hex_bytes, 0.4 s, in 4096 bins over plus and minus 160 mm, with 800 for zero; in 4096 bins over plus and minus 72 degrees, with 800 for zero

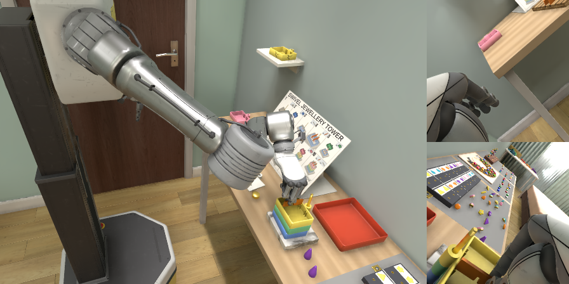R 268 620 586, -3 99 -15, 28 -14 -95, 0, tips 18 44 133, 18 57 136, 7 48 68, -11 47 60. L -266 717 1184, 11 99 9, -95 13 -28, 104, tips 9 10 133, 25 -112 135, 7 -113 135, -11 -113 131. Base. Camera 1550, 4 58 81, 100 -6 0

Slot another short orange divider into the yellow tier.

7F57D68D180786C80FFFF800800800800800800800800800800800800800800800800800800000800800800800800800800800800800800800800800800
